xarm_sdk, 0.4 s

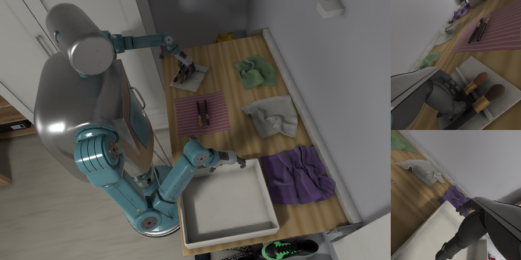R 420 -210 952, 0 0 -100, 100 0 0, 96, tips 15 -12 123, 21 106 124, 4 106 125. L 357 492 809, -6 4 -100, -84 54 7, 25, tips 15 -27 124, 21 -67 125, 4 -68 125. Base. Camera 318 -638 1915, 1 55 -84, 98 -18 -11
right.set_servo_cartesian([419.7, -209.5, 952.2, -179.9, 0.0, 90.0])
right.set_gripper_position(850)
right.move_thumb(15.1, -12.1, 123.1)
right.move_index(21.2, 105.7, 124.2)
right.move_middle(4.0, 106.4, 125.3)
left.set_servo_cartesian([356.8, 491.8, 809.0, 175.9, 0.2, -123.0])
left.set_gripper_position(226)
left.move_thumb(14.7, -26.8, 124.3)
left.move_index(21.3, -66.8, 125.2)
left.move_middle(3.9, -67.7, 125.2)
base.move(0.0, 0.0, 0.0)

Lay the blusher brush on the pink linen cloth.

right.move_thumb(15.0, -12.0, 123.1)
right.move_index(21.2, 105.6, 124.3)
right.move_middle(4.0, 106.3, 125.3)
left.set_servo_cartesian([356.6, 492.0, 808.8, 175.8, 0.3, -123.0])
left.set_gripper_position(140)
left.move_thumb(14.7, -31.8, 124.3)
left.move_index(21.3, -62.8, 125.2)
left.move_middle(3.9, -62.7, 125.2)
